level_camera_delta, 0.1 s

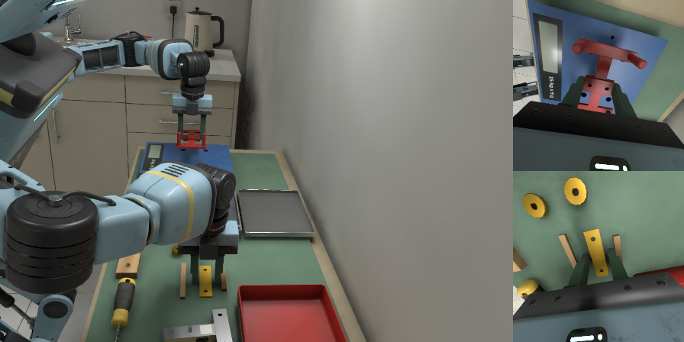R -47 571 678, 0 100 1, 99 -1 12, 34. L -148 476 1190, 1 100 0, 99 -1 12, 50. Base. Camera 1393, 4 43 90, 100 -9 0

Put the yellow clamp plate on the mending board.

R499498500500500500501 L500500500500500500490 B500500500
